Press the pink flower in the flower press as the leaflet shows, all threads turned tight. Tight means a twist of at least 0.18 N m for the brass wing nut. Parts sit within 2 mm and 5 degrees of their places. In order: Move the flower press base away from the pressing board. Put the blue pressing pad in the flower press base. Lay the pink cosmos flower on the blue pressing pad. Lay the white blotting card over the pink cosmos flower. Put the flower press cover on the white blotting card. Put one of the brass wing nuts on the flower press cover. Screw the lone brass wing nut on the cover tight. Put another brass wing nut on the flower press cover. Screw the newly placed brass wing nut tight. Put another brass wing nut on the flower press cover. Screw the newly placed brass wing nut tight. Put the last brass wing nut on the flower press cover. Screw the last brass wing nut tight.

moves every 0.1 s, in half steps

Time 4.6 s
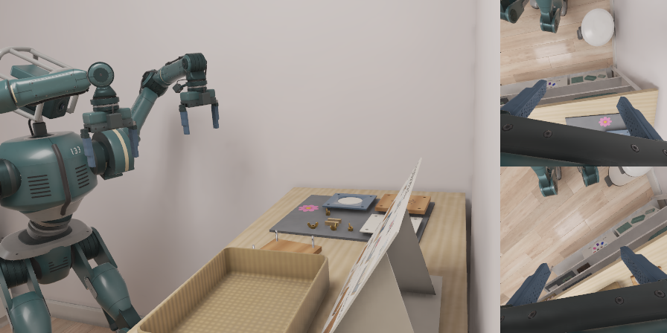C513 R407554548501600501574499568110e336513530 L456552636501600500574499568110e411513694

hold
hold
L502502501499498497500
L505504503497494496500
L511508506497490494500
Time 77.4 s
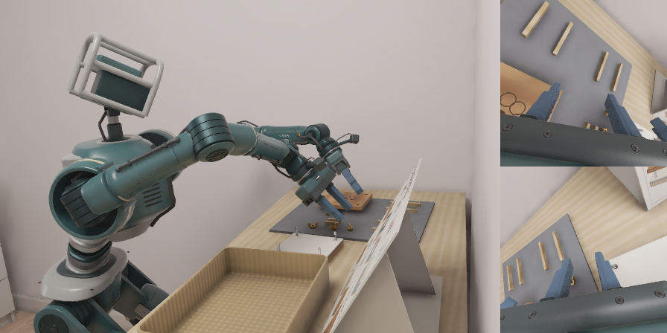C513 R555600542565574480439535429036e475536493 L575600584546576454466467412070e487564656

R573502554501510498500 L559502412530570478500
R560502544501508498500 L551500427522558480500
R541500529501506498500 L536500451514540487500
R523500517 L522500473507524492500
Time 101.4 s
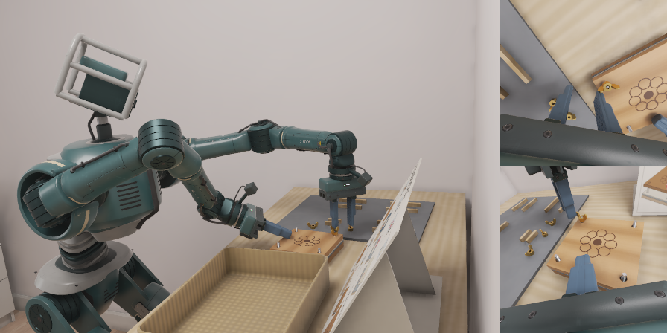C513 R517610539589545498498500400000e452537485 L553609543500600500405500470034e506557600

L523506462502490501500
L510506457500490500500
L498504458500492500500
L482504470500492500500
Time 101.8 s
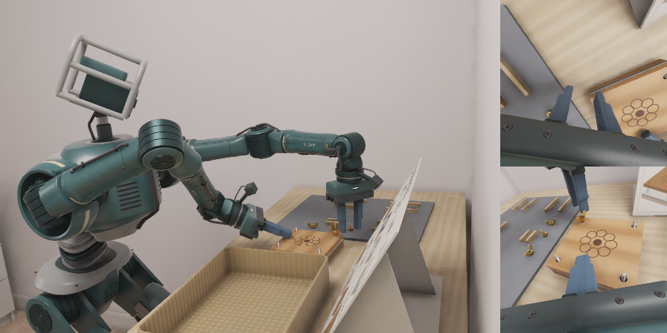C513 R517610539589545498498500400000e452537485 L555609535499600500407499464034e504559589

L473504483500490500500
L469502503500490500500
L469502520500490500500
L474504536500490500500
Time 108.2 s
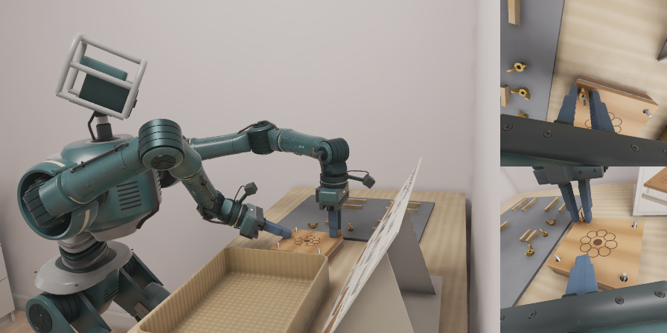C513 R517610539589545498498500400000e452537485 L545612536499600500456500410016e506558599

hold
hold
L502504501500520500500
L502504501499554502500
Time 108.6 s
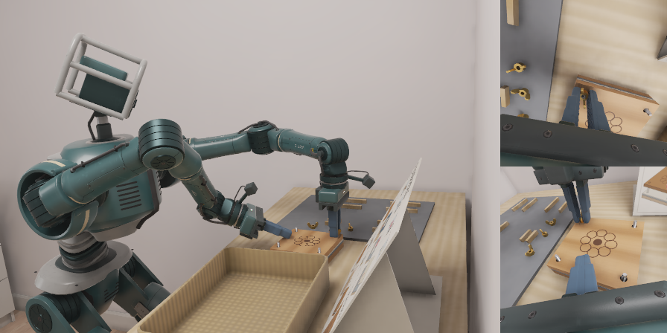C513 R517610539589545499498500400000e452537485 L545612536500600500451500413013e506558599

L502504501499580502500
L503504499499590502500
L503504499498590504500
L503504499498590504500e498494499
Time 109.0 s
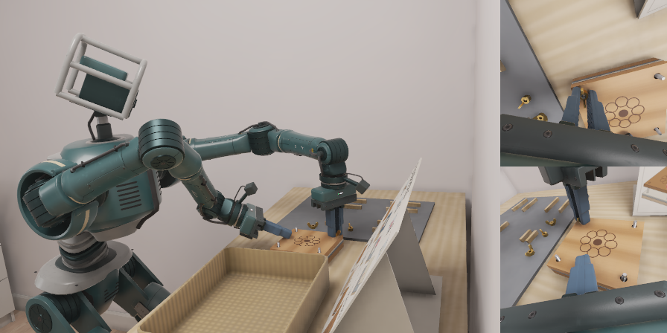C513 R517610539589545499498500400000e452537485 L545612536500600501410500456013e506558599

L503504499498590504500
L503504499499590502500
L503504499499572502500
L503504499499538502500
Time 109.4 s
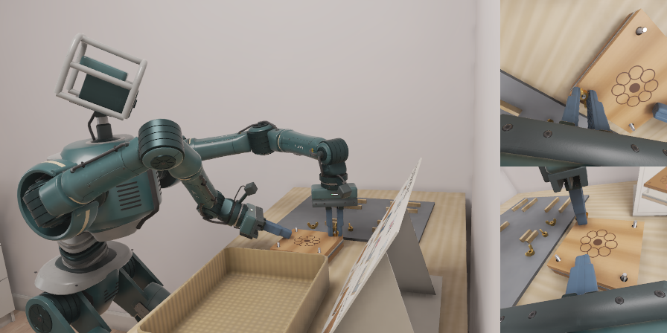C513 R517610539589545499498500400000e452537485 L545612536500600501401500515013e506558599

hold
hold
L503504499499502502516
hold
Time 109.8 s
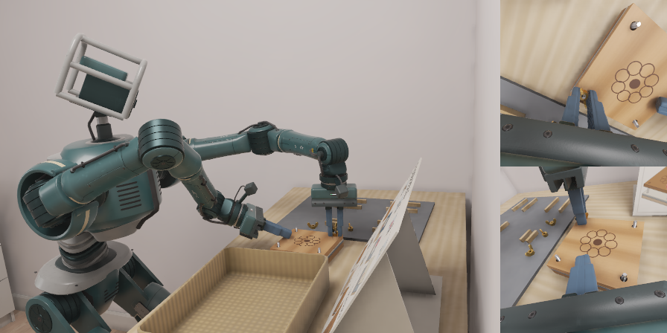C513 R517610539589545498498500400000e452537485 L545612536500600501402500519018e506558599

hold
hold
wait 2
L504500500
L504492500
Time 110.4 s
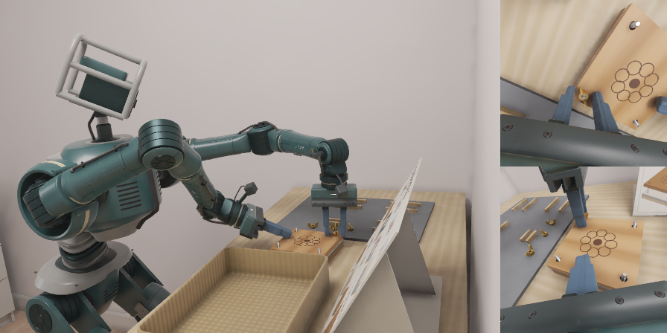C513 R517610539589545498498500400000e452537485 L545612536499600501402499520029e506558599

L504482502
L509470512500498500500
L520462527500492500500
L536468551500486500500
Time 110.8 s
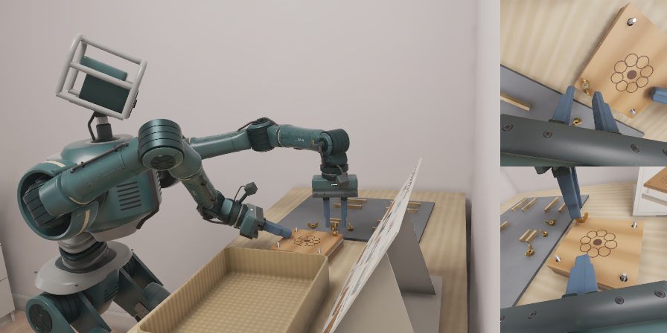C513 R517610539589545498498500400000e452537485 L547605539500600501402500517029e505555601

L548484571499480502500
L553502579499478502500
L548518571500480500500
L537534557500486500500
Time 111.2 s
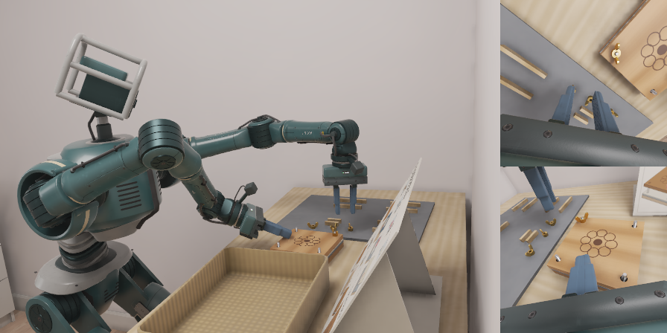C513 R517610539589545499498500400000e452537485 L556604554499600500400499503029e506555609

L528542540500490500500
L517540523500494500500
L510530510500496500500
L505518503
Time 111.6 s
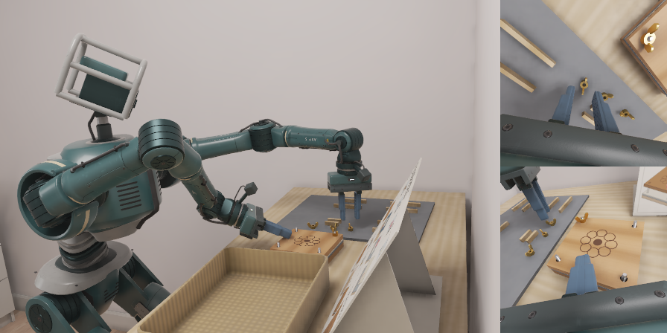C513 R517610539589545498498500400000e452537485 L560611560500600499400500497029e506559612

hold
hold
L502508496
L503514495500500500493
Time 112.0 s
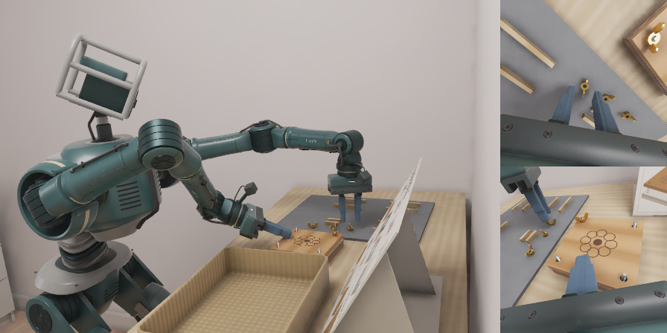C513 R517610539589545498498500400000e452537485 L560612560500600499400500497029e506559612

L502524492
L502530492502498501500
L502528496
L503522499
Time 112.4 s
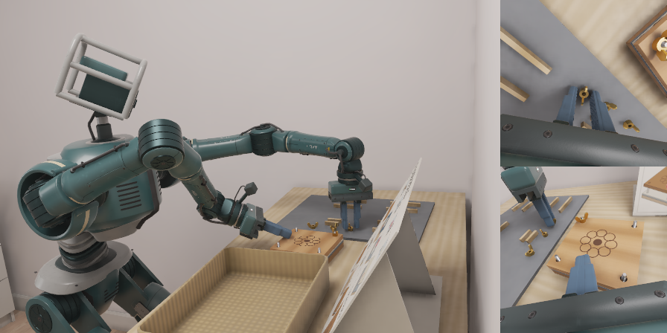C513 R517610539589545498498500400000e452537485 L560617559500600500400500496022e507561611

L503516499
L503512499
hold
hold
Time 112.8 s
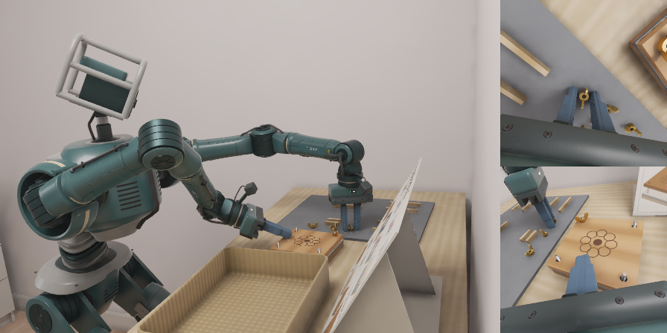C513 R517610539589545498498500400000e452537485 L560619559500600500400500496022e507562611

L503504499500500500478
hold
hold
hold
hold
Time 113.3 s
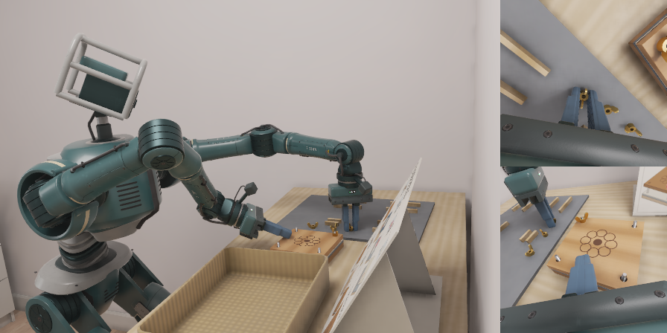C513 R517610539589545498498500400000e452537485 L560619559500600500400500496013e507562611

L503496499
L503488499
L503480499
L504478500
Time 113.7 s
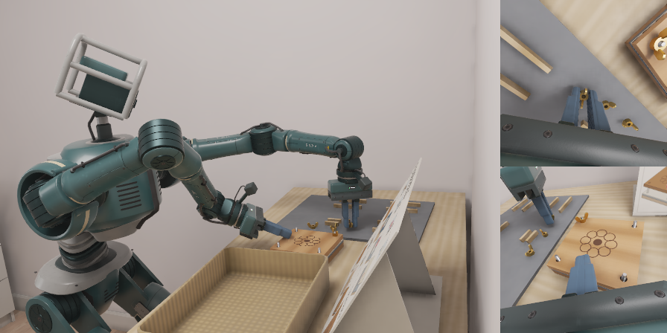C513 R517610539589545498498500400000e452537485 L560615559500600500400500496013e506561611

L504486500
hold
hold
hold
L496490498
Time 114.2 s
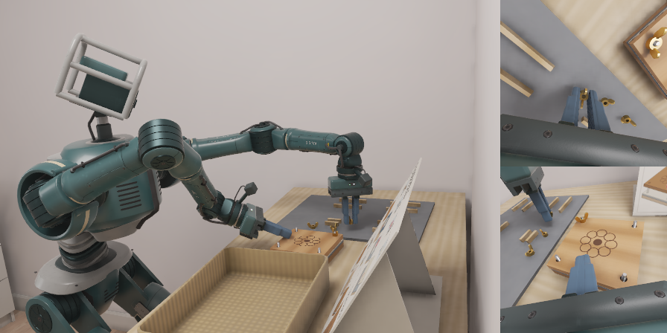C513 R517610539589545498498500400000e452537485 L560613559500600500400500496013e506560611

L489474496
L472454494500498500500
L453446490499496502500
L431454485501494503500
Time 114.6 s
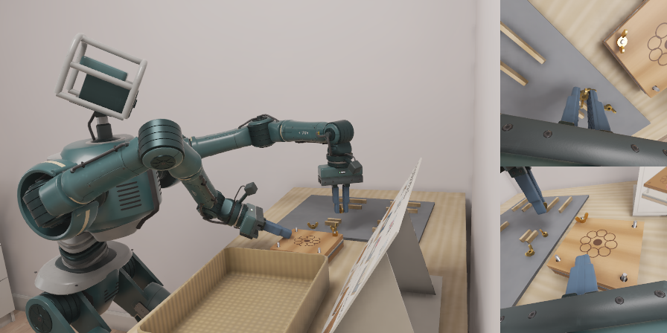C513 R517610539589545499498500400000e452537485 L552603557500600499400500494013e506555615

L415474481502494501500
L402492479502492501500
L401502480499492502500
L412512482501492503500e495490518
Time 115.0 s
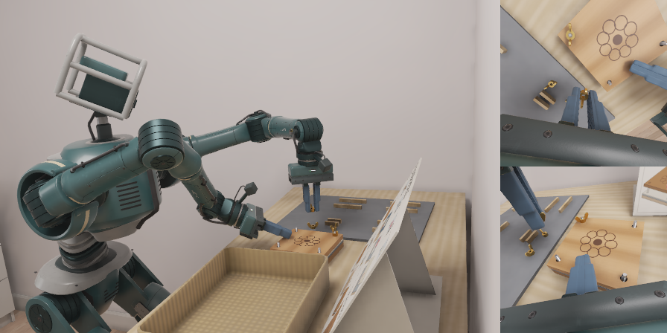C513 R517610539589545499498500400000e452537485 L531601553501600500401501489013e504553623

L429520484501494503500
L452520488
L476516494499498502500
L493510496
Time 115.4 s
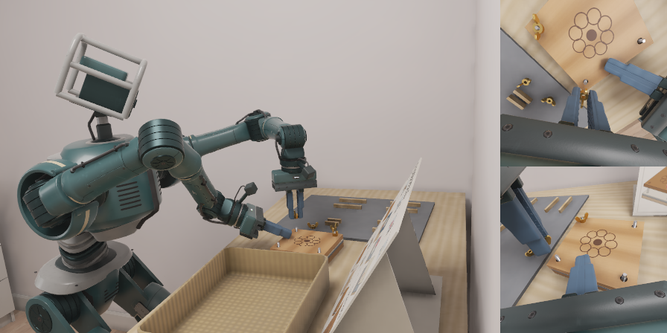C513 R517610539589545498498500400000e452537485 L522604551500600500401500486013e504552624

hold
L503504499
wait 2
L505508496
L506514494
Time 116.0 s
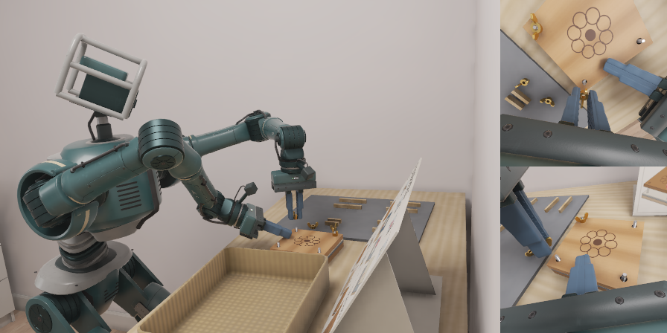C513 R517610539589545498498500400000e452537485 L522604551500600500401500486013e504552624

L505520491
L505524491500500500500
L504524493
L504518497
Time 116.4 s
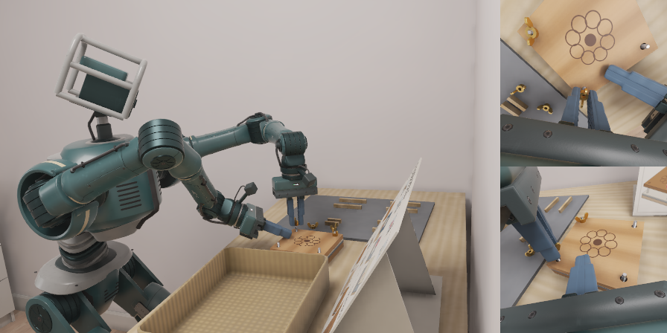C513 R517610539589545498498500400000e452537485 L522608549500600500401500486013e505554622

L503514499
L503512499
L503514499500500500500
L503514499
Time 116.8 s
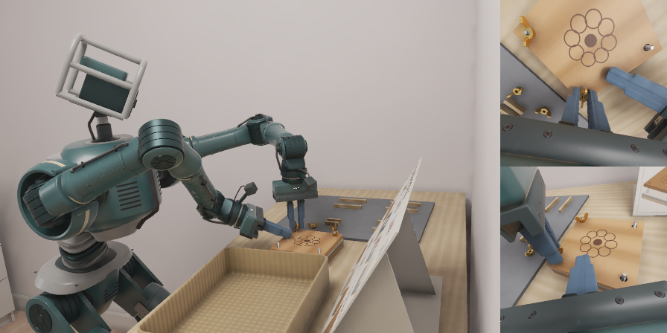C513 R517610539589545498498500400000e452537485 L522611549500600500401500486013e505555622

L503512499
L503508499
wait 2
L503506499500500500521
hold
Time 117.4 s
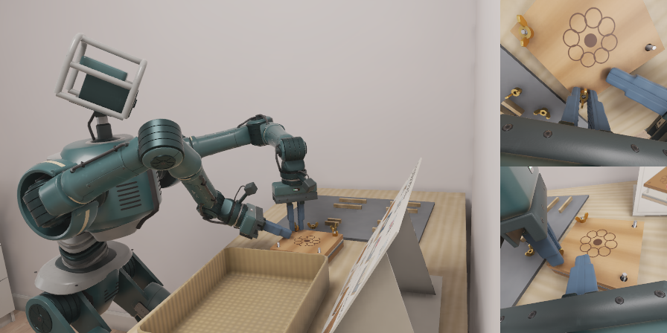C513 R517610539589545498498500400000e452537485 L522611549501600500401500486015e505555622

L504504500
L504500500
L511492501
L514486503
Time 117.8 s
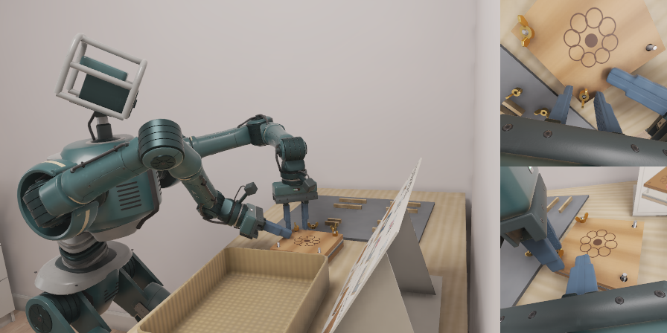C513 R517610539589545498498500400000e452537485 L523611549501600500401501486034e505555623

L512490502
hold
hold
hold
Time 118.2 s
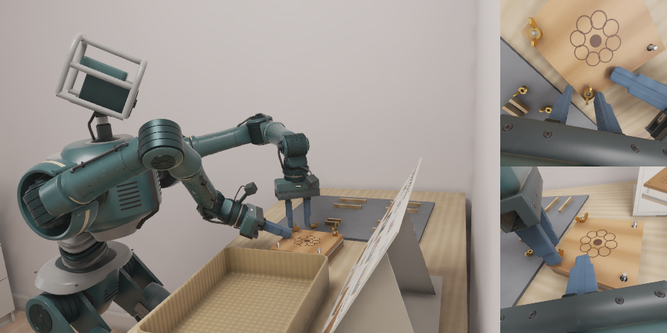C513 R517610539589545498498500400000e452537485 L524609550501600500401501486034e505555623

L503504520501496503500
L503502536501492503500
L516502534502490501500
L528504520500492500500
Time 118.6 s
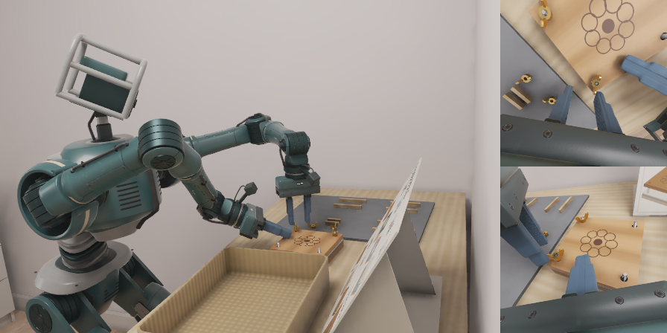C513 R517610539589545498498500400000e452537485 L525609556500600500402500481035e504555627

L537504504500492500500
L539504492500490500500
L532504474502490501500
L519504460502490501500
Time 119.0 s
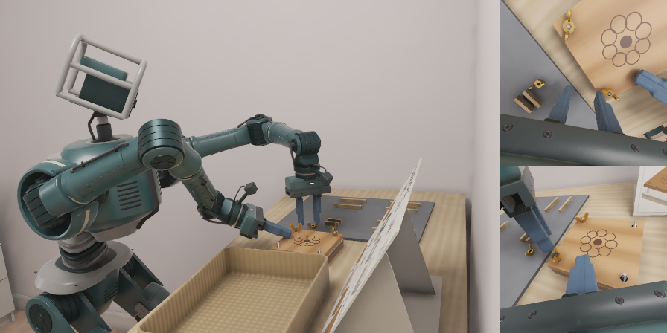C513 R517610539589545498498500400000e452537485 L532609552499600501404499474034e505555621

L508504456500490500500
L495504459498492499500
L481504472500492500500
L471502486500490500500
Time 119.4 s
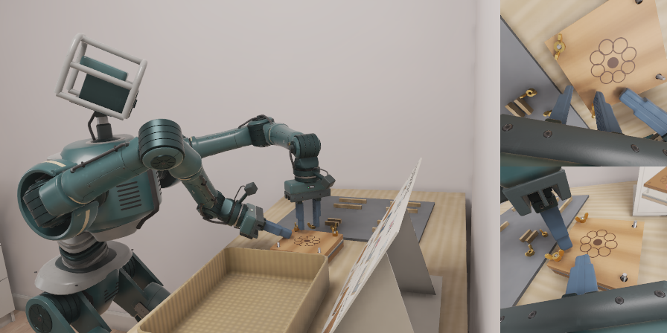C513 R517610539589545498498500400000e452537485 L529609546500600501405500468034e505555617

L468502505500490500500
L469502524500490500500
L476504539500490500500
L485504544501492503500
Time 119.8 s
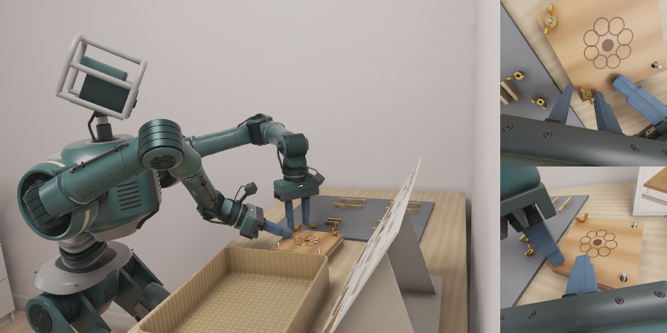C513 R517610539589545499498500400000e452537485 L523609551501600500408501462034e505555623

L502504542501492503500e491494538
L518502535501490503500
L529502522502490501500
L537504511500492500500
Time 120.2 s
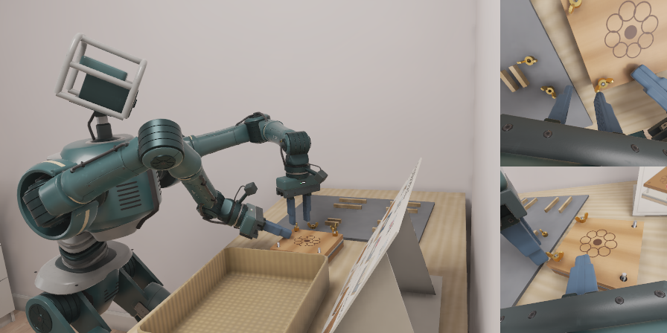C513 R517610539589545498498500400000e452537485 L526609557500600500410500455035e503554629

L538504489500492500500
L534504471500490500500
L525504459500490500500
L514504458500490500500
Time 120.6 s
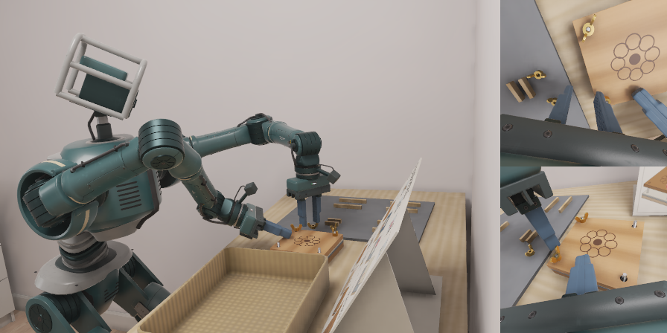C513 R517610539589545498498500400000e452537485 L532609552500600500414500449034e505555623

L497504464500492500500
L480504473500492500500
L470504488500490500500
L463502501500490500500
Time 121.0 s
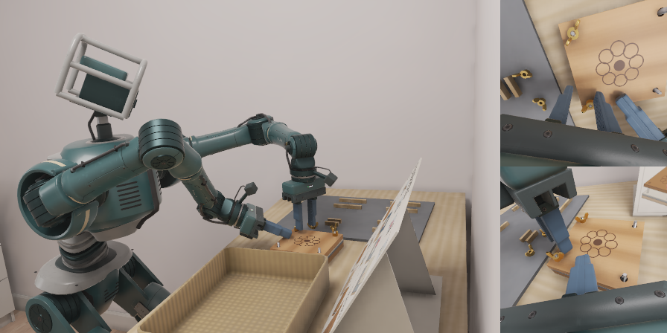C513 R517610539589545498498500400000e452537485 L527610548500600500417500444034e505554619

L464502519500492500500
L470502534500492500500
L484504542501490503500
L500504541501490503500
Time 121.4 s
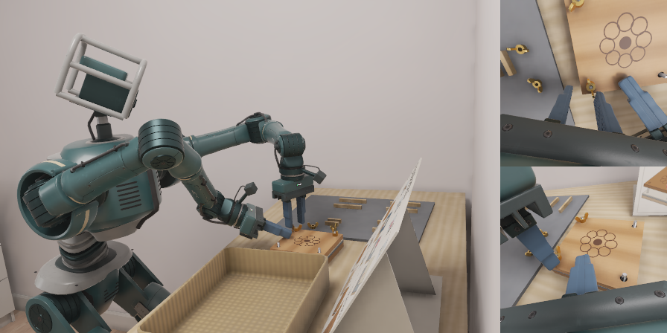C513 R517610539589545499498500400000e452537485 L522610554500600500421500438035e504554626

L515504535502490501500
L527502526502492501500
L537504507502492501500
L541504488500490500500
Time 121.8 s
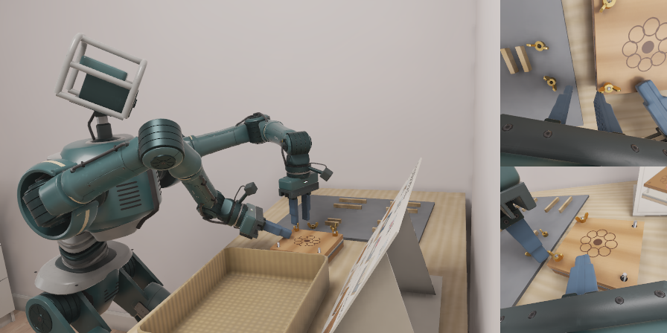C513 R517610539589545498498500400000e452537485 L527610558500600500425500433034e503555630

L538504473500490500500
L533504465500490500500
L516504463500490500500
L496504466500492500500
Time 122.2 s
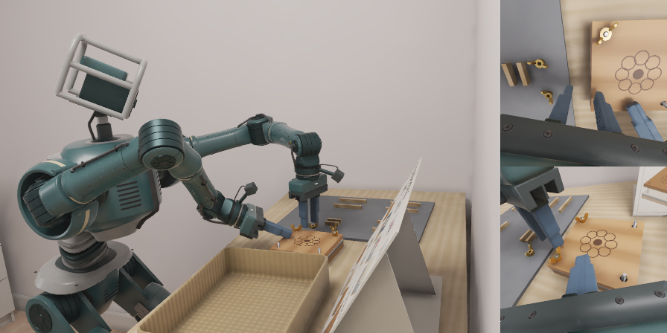C513 R517610539589545498498500400000e452537485 L531610551499600500430500428034e505555622

L480504473500492500500e501488482
L471504482500490500500e499490493
L463502501500490500500
L463502518500490500500
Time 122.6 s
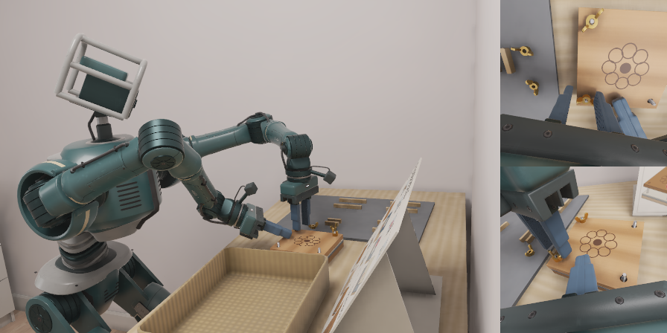C513 R517610539589545498498500400000e452537485 L524610550500600500435500424034e505553621

L467502532499492502500
L477502538501492503500
L498502538502490501500
L514504533500490500500
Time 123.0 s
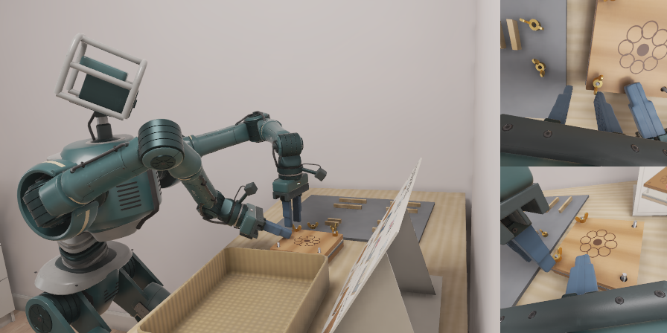C513 R517610539589545499498500400000e452537485 L521610557500600500441500419035e503553629

L529504522500492500500
L539504512502492501500
L542504493502490501500
L539504478500490500500
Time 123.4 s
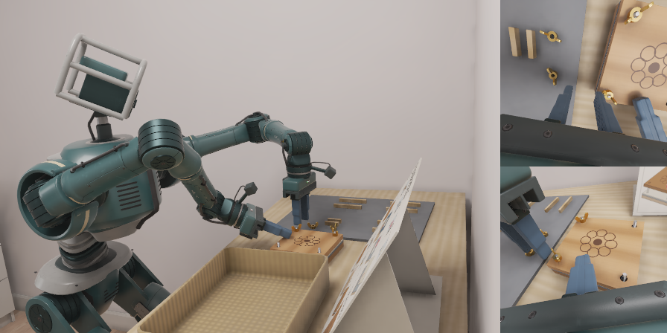C513 R516610539589545498498500400000e452537485 L527610558500600500446500416034e503554629

L531504469500490500500
L517504464500492500500
L499504465500492500500
L484504471500490500500
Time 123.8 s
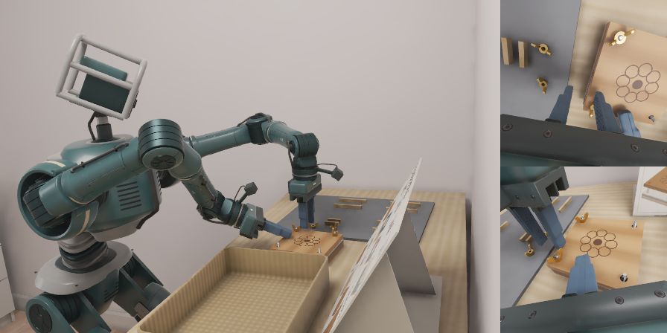C513 R517610539589545498498500400000e452537485 L529610551500600501452500412034e505554622

L470502484500490500500
L461502497500490500500
L463502514500492500500
L470502525499492502500e492492532
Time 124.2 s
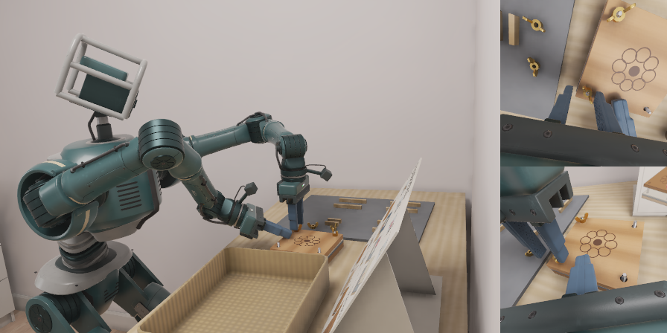C513 R517610539589545498498500400000e452537485 L521610552500600500458500409034e504553624

L485502519
hold
L502504501
hold
L504504497502502501500
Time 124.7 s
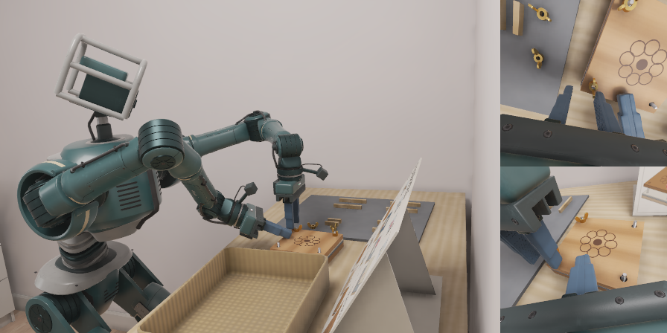C513 R517610539589545498498500400000e452537485 L520610554500600500459500409034e503552627

L511506483502512501500
L518510471500522500500
L514514478500516500500
L507516492
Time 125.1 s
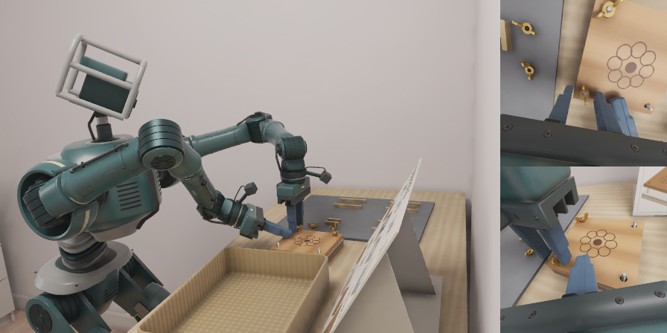C513 R517610539589545498498500400000e452537485 L522611550500600501450501413034e504553622

L503512499
hold
hold
L503504499499500502466
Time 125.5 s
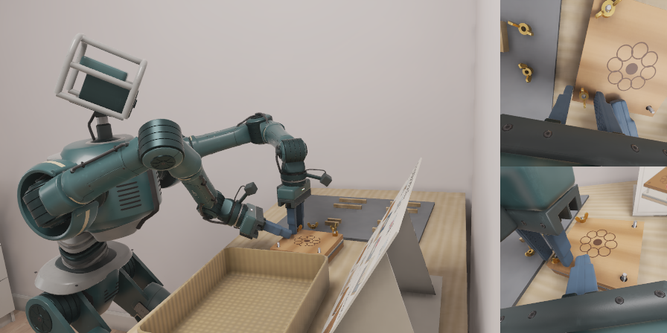C513 R517610539589545498498500400000e452537485 L522612550500600501450501413034e505554622

hold
hold
hold
hold
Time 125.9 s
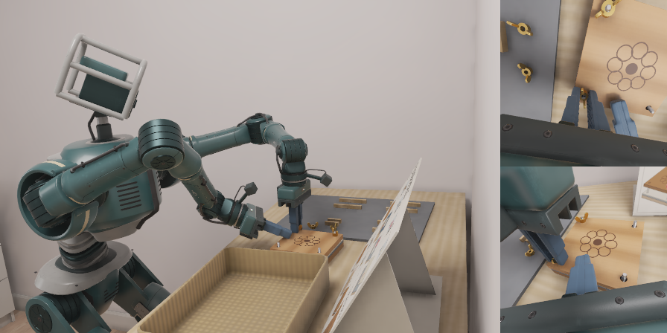C513 R517610539589545498498500400000e452537485 L522612549500600500450500414013e505554622

hold
L503502499500506500500
L503502499500538500500
L503502499499570502500
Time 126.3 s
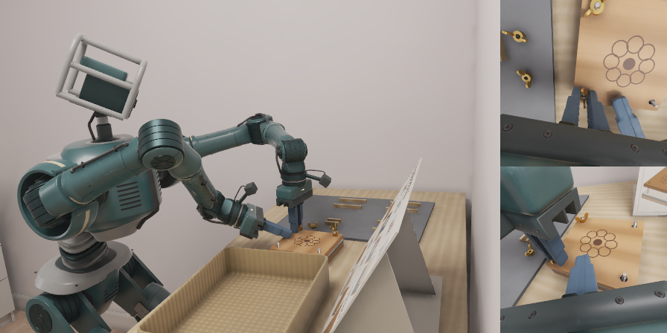C513 R517610539589545498498500400000e452537485 L522612549500600500435500424013e505554622

L503502499499588502500
L503502499499590502500
L503502499498590504500
L503502499498590504500e500500500
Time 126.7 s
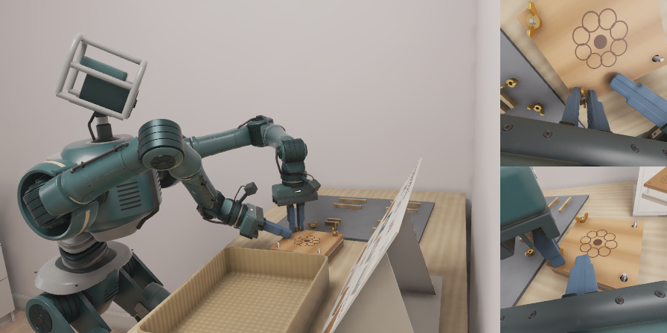C513 R517610539589545498498500400000e452537485 L522612550500600501402500479013e505556622

L503502499498590504500
L503502499499584502500
L503502499499554502500
L503502499499522502500
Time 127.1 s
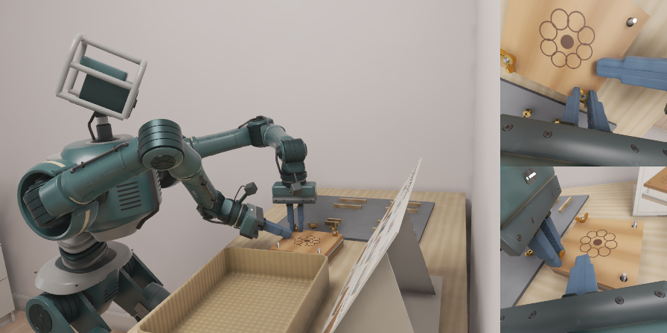C513 R517610539589545498498500400000e452537485 L522612549500600501403500526013e505556622

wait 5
L503500499
hold
hold
L503500499499518502500
